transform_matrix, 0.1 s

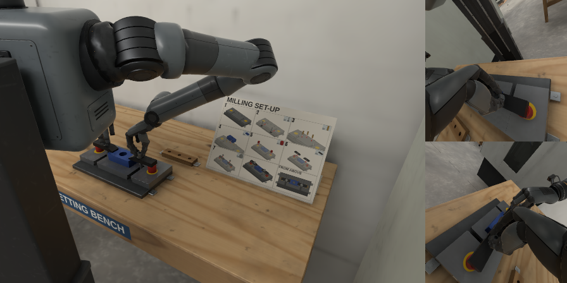R 378 -72 107, -1 -1 -100, 19 98 -1, 9, tips 18 34 123, 24 58 125, 6 61 125, -14 43 56. L 448 91 109, 0 -1 -100, 91 40 0, 10, tips 17 -31 123, 24 -57 125, 6 -58 125, -13 -42 57. Base. Camera -446 -421 637, 87 9 -49, 11 -99 2
right matrix: -0.982 0.188 -0.006 0.378 0.188 0.982 -0.006 -0.072 0.004 -0.007 -1.000 0.107; gripper: 0.009; thumb: 0.018 0.034 0.123; index: 0.024 0.058 0.125; middle: 0.006 0.061 0.125; ring: -0.014 0.043 0.056
left matrix: -0.404 0.915 0.003 0.448 0.915 0.404 -0.006 0.091 -0.007 0.000 -1.000 0.109; gripper: 0.010; thumb: 0.017 -0.031 0.123; index: 0.024 -0.057 0.125; middle: 0.006 -0.058 0.125; ring: -0.013 -0.042 0.057
base: 0.000 0.000 0.000

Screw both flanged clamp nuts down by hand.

right matrix: -0.872 0.490 0.001 0.380 0.490 0.872 -0.007 -0.072 -0.004 -0.005 -1.000 0.106; gripper: 0.000; thumb: 0.020 0.059 0.114; index: 0.023 0.046 0.120; middle: 0.006 0.047 0.118; ring: -0.013 0.042 0.056
left matrix: -0.205 0.979 0.001 0.450 0.979 0.205 -0.007 0.091 -0.007 0.000 -1.000 0.107; gripper: 0.000; thumb: 0.020 -0.056 0.114; index: 0.023 -0.044 0.120; middle: 0.006 -0.046 0.119; ring: -0.013 -0.041 0.057
